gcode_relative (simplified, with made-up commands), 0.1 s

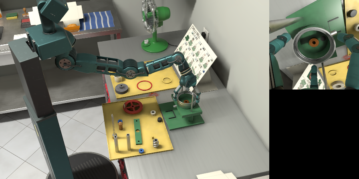R 622 -340 143, 0 -1 -100, -32 95 0, 124, tips 0 -70 152, 61 35 153, -61 35 153. Base. Camera -313 -1377 1356, 38 66 -64, 85 -53 -4

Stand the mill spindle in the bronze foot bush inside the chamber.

G91 G1 X-0.1 Y0.0 Z11.9 A0.0 B0.0 C0.0 S124.2
